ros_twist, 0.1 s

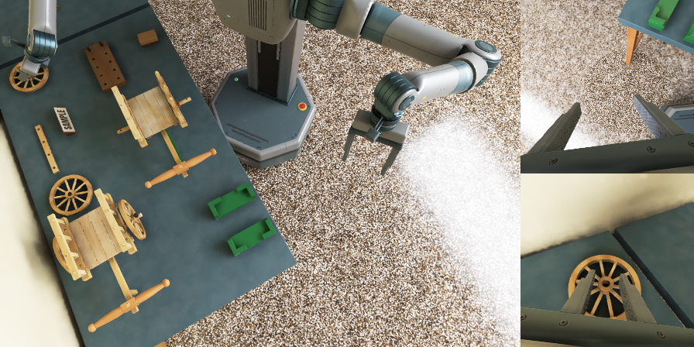R 543 -725 37, 22 -67 -71, -95 -31 0, 46. L 431 519 220, 28 11 -95, 1 -99 -11, 100. Base. Camera 853 395 1136, -28 -14 -95, -43 90 0

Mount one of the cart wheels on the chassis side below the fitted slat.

right_twist: {linear: {x: 0.000, y: 0.000, z: 0.000}, angular: {x: 0.00, y: 0.00, z: 0.00}}
right_gripper: {position: 0.046}
left_twist: {linear: {x: 0.000, y: 0.000, z: 0.000}, angular: {x: 0.00, y: 0.00, z: 0.00}}
left_gripper: {position: 0.100}
cmd_vel: {linear: {x: 0.000, y: 0.000}, angular: {z: 0.00}}
